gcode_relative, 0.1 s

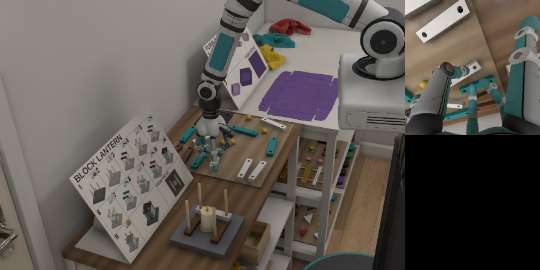R 561 -39 66, 0 0 -100, 100 -2 0, 30, tips 0 -23 147, 109 -35 133, 14 19 147, -13 19 147, -112 -36 129. Base. Camera 230 1394 1074, 21 -82 -54, -98 -22 -5

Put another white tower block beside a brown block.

G91 G1 X-0.6 Y0.0 Z-9.8 A0.0 B0.0 C0.0 S30.2
